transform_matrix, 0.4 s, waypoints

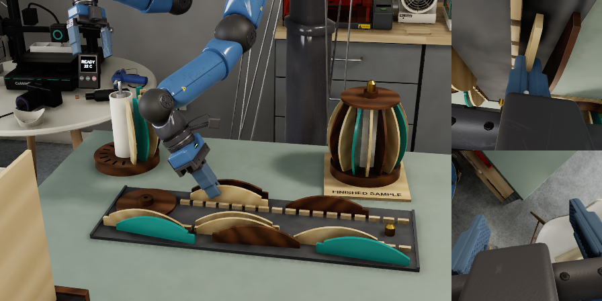R 549 23 1071, 3 53 -85, 85 43 31, 94. L 390 598 900, -45 31 -84, -56 -83 0, 5. Base. Camera 755 1780 1593, -28 -85 -43, -94 33 -2
right matrix: -0.530 0.848 0.033 0.549 0.727 0.433 0.533 0.023 0.437 0.306 -0.845 1.071; gripper: 0.094
left matrix: 0.695 -0.564 -0.447 0.390 -0.474 -0.826 0.305 0.598 -0.541 0.000 -0.841 0.900; gripper: 0.005
base: 0.000 0.000 0.000

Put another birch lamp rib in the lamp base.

right matrix: -0.530 0.848 0.033 0.549 0.727 0.433 0.533 0.023 0.437 0.306 -0.845 1.072
left matrix: 0.760 -0.509 -0.404 0.392 -0.416 -0.858 0.299 0.581 -0.499 -0.059 -0.864 0.957; gripper: 0.000
